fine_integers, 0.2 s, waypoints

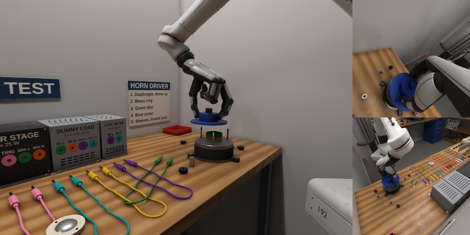R 335 -443 954, 0 1 -100, -96 28 0, 61, tips 21 26 176, 34 108 178, 9 109 178, -14 59 80, -31 59 73. Base. Camera 422 260 1038, 4 -99 -14, -100 -4 0
33467,-44302,95351,-18759,25143,102,6145,2101,2607,17649,3410,10837,17806,923,10926,17780,-1435,5904,8028,-3102,5923,7311,0,0,0

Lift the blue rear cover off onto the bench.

38332,-45920,95463,-19464,24711,94,4663,2339,5704,16945,3166,9234,17483,878,9288,17376,-1431,6053,7900,-3077,5981,7262,3,7,3
